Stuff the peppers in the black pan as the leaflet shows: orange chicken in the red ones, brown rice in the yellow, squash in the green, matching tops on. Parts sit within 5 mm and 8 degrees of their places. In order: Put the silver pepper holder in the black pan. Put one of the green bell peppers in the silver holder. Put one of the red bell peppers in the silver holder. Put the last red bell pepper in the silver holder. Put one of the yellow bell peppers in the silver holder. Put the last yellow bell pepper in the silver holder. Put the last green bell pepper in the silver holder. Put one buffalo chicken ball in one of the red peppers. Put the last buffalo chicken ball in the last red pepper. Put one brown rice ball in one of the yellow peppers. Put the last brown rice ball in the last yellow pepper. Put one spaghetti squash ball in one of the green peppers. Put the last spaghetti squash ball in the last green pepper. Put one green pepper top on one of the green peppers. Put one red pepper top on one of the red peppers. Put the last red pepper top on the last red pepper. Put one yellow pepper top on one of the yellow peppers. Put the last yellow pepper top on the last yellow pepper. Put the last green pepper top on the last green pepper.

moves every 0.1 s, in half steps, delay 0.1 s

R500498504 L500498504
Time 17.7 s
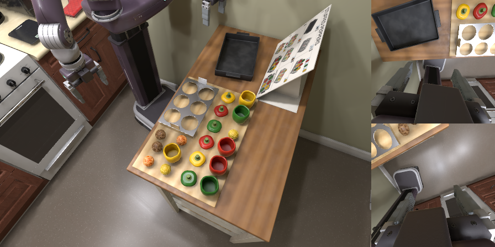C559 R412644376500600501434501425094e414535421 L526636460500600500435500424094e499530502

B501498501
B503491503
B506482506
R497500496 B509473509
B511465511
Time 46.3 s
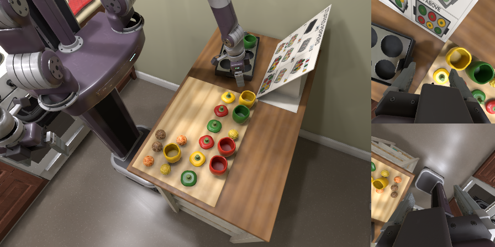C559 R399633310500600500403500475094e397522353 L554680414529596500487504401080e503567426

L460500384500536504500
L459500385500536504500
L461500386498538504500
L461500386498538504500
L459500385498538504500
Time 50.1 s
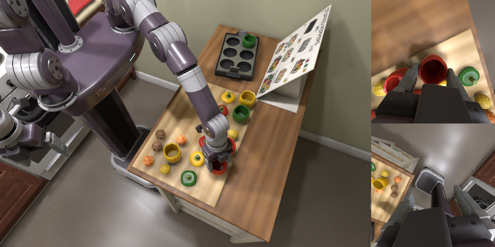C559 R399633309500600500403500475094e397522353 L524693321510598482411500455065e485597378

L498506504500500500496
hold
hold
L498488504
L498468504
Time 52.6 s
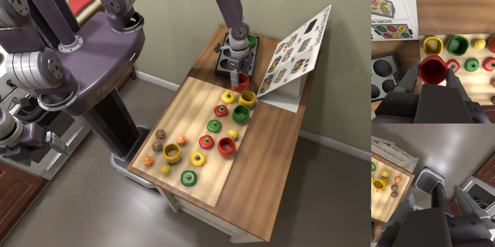C559 R399633310500600500403500475094e397522353 L552671408517598486438500421064e503559424

L534500611500484500500
L534502611500484500500
L533502613501484498500
L532504610503486499500
L532506610503486499500
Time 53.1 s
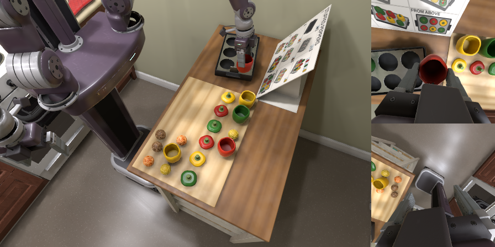C559 R399633310500600500403500475094e397522353 L561672437518598489450499414064e507561441

L532508610501484498500
L533512608501484498500
L532516605500484500500
L530524602500488500500
L527530589501490498500
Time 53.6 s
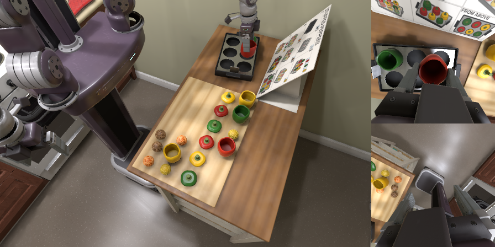C559 R399633310500600500403500475094e397522353 L570675464519598491461499408064e510570457

L518532559
L508526532
L501514512
hold
hold
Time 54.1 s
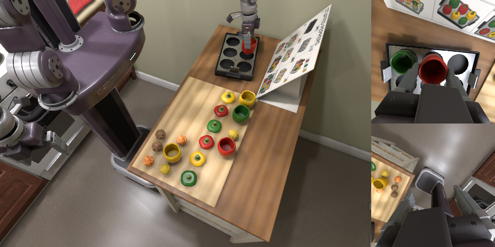C559 R399633310500600500403500475094e397522353 L573682475520598492464500407064e512580464

hold
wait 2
L496498498
L496496495
hold
hold
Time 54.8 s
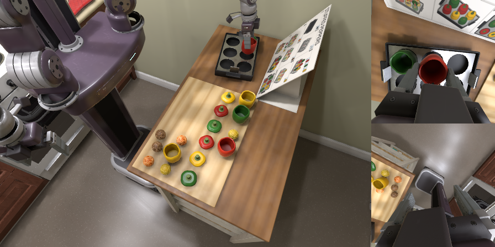C559 R399633310500600500403500475094e397522353 L573682475520598492464500407064e512580464

hold
hold
L497512501
L497530501
L497548501
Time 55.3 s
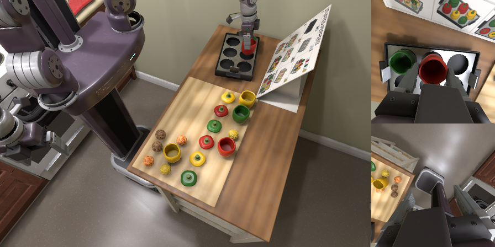C559 R399633310500600500403500475094e397522353 L573684475519598492464500407064e513581464

L498554499
L498544499
L498526499
L497508501
L496500500
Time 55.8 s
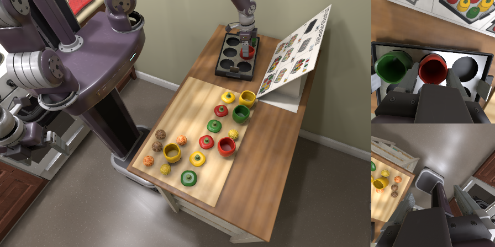C559 R399633310500600500403500475094e397522353 L573695475520598492464500407064e514590465

hold
hold
L496500498500498500510
hold
L498500499
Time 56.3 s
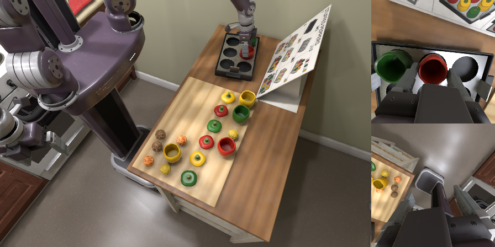C559 R399633310500600500403500475094e397522353 L573695475520598493465500406074e514590465

hold
L498494499
L498482499
L497466496500502500500
L491446475500500500500
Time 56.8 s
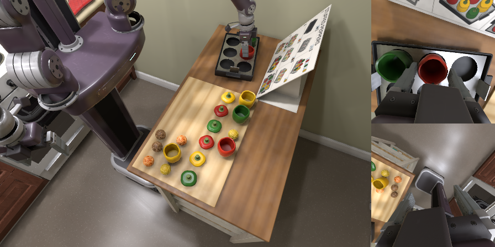C559 R399633310500600500403500475094e397522353 L573693475520598493465500406074e514590465

L482436448
L473446418501494503500
L468460399501492503500
L465474391501490503500
L465482391498488504506
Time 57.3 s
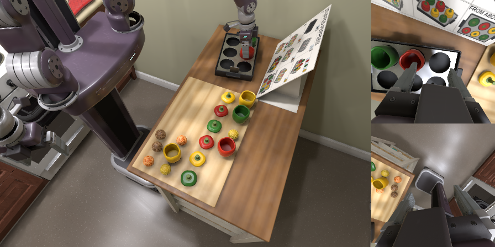C559 R399633310500600500403500475094e397522353 L568681457520598494469501405074e512574455

L464488388498488504500
L464492388498488504500
L464494388501488503500
L464494388501488503500
L464496388499490502500
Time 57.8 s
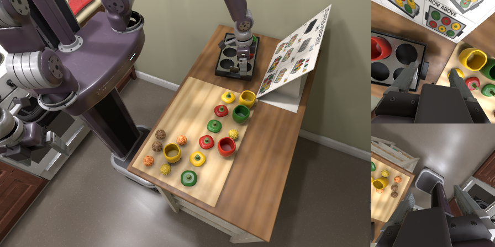C559 R399633310500600500403500475094e397522353 L559679429519598497479501402080e509566436

L466498389499490502500
L463500390498488504500
L463498390498488504500
L463498390499490502500
L466500389499490502500
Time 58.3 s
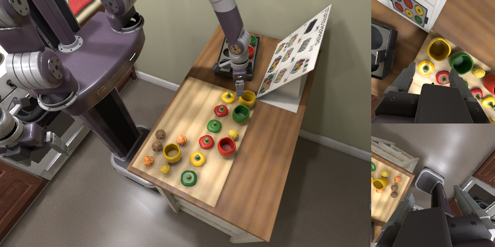C559 R399633309500600500403500475094e397522353 L551678400517599498490500401080e504565417

L465500391499488502500
L465500391499488502500
L465502391498490504500
L466504389498490504500
L466504389499488502500
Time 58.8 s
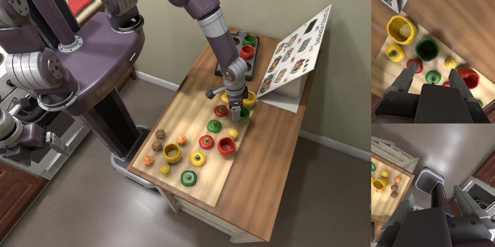C559 R399633309500600500403500475094e397522353 L542679371515599500500500400080e497570400

L467506392499488502500
L467510396497490501500
L468514406497494501500
L477518431497496501500
L487518461
